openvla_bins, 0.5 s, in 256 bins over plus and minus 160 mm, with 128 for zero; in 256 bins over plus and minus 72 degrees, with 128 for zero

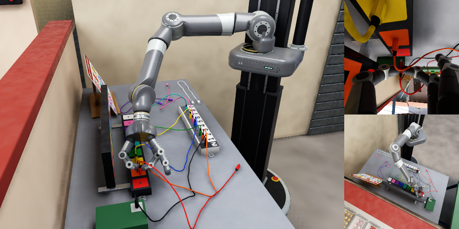R -111 193 998, 2 96 -29, 100 -1 1, 4, tips 0 -16 158, 30 95 177, 0 12 161, -30 94 176. Base. Camera 1535, -1 -88 -48

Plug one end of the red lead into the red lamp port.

128 130 129 128 128 128 0 128 122 133 128 127 128 128 137 137 128 127 128 128 128 128
